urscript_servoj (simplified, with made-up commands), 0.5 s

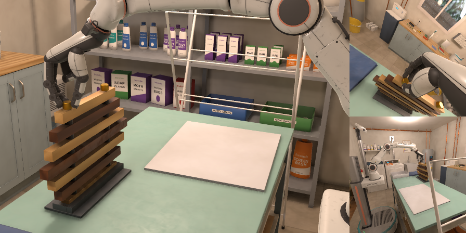R joints 0 35 61 -12 55 -17, 841 27 313, 0 2 -100, 100 2 0, 15, tips 20 49 176, 34 87 178, 8 84 178, -14 58 81, -31 59 74. Torso joints 575. Base. Camera 220 930 664, 32 -88 -34, -94 -35 2
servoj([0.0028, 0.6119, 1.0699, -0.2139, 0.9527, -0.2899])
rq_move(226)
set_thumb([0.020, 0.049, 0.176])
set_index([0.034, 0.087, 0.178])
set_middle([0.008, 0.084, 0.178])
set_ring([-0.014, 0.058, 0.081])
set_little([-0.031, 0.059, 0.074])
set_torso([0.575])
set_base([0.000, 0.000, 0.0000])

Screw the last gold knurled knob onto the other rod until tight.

servoj([-0.1317, 0.6881, 0.9470, -0.8370, 1.2510, 0.5635])
rq_move(254)
set_thumb([0.023, 0.059, 0.174])
set_index([0.033, 0.081, 0.176])
set_middle([0.008, 0.080, 0.176])
set_ring([-0.015, 0.061, 0.079])
set_little([-0.031, 0.059, 0.073])
set_base([0.000, 0.000, 0.0001])
